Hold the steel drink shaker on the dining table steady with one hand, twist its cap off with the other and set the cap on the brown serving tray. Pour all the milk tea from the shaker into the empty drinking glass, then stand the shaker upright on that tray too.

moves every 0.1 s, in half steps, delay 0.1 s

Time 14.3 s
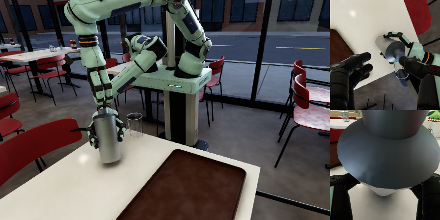C526 R436615419527533409404499471070t500453676i515543678m485547678e485541507 L437567418500600500443500582063t500544677i515458678m485458678e505487473

R504500488514500504500
R506500484518500506500
R506502482522500505500 L500500500
R505502480526500507500
R505504480526500507500
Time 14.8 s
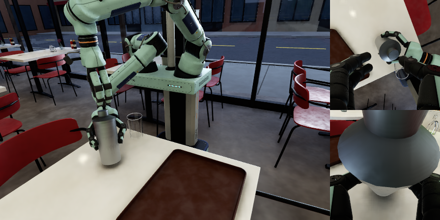C526 R437616415525547415404500471070t500453676i515543678m485547678e485533508 L437567417500600500443500582063t500544677i515458678m485458678e505487473

R505504480526500507500 L500500500
R504504484522500505500e498488502
R504502486518502504500e500494502
R502502492512502504500e498494500
R502500494506500502500
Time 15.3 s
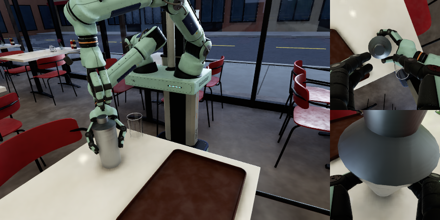C526 R438617410522565427404501471070t500453676i515543678m485547678e484529508 L437567417500600500443500582063t500544677i515458678m485458678e505487473

hold
R500500498500500500500
hold
hold
R500504498t500512498i500492499m500489499
